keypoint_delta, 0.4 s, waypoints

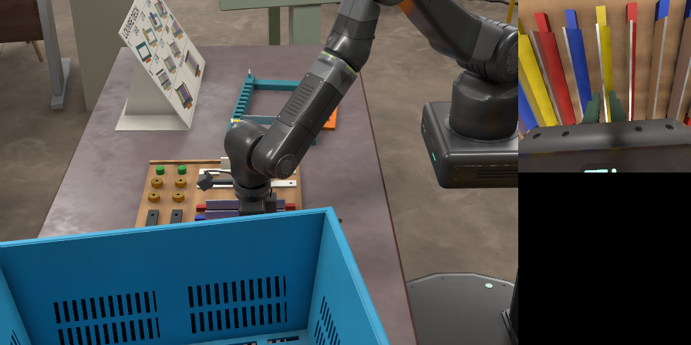R -31 912 1207, 0 100 0, 1 0 100, 14. Base. Camera 951, -1 53 85, 100 2 0

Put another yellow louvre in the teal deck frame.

R500500500500499514500499486 B499500500
